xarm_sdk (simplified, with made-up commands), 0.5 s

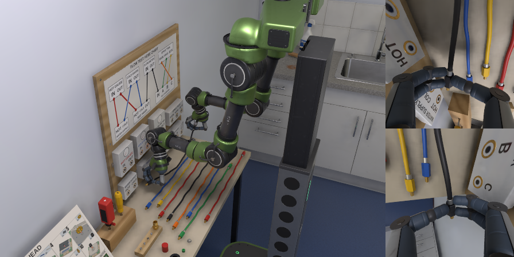R 502 -297 932, 38 -10 -92, 91 20 35, 6, tips 0 -10 125, 12 13 131, -12 15 132. L 499 189 926, 35 17 -92, -91 30 -29, 6, tips 0 10 125, 12 -12 132, -12 -14 131. Base. Camera -260 1354 2106, 36 -76 -54, -91 -42 -1
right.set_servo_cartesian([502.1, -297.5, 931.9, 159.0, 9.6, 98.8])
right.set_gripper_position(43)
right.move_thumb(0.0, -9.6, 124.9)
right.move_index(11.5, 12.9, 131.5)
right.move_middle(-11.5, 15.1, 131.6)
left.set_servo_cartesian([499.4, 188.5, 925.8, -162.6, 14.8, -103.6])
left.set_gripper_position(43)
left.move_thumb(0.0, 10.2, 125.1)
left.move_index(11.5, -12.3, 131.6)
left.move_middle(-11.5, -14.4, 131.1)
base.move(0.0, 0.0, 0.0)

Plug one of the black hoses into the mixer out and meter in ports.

right.set_servo_cartesian([491.6, -272.7, 974.0, 153.9, 7.7, 116.1])
right.set_gripper_position(0)
right.move_thumb(0.0, 0.4, 119.9)
right.move_index(11.5, 0.9, 123.5)
right.move_middle(-11.5, 1.1, 123.6)
left.set_servo_cartesian([498.7, 153.3, 944.8, -167.6, 16.4, -128.1])
left.set_gripper_position(0)
left.move_thumb(0.0, 0.2, 120.1)
left.move_index(11.5, -0.3, 123.6)
left.move_middle(-11.5, -0.4, 124.1)
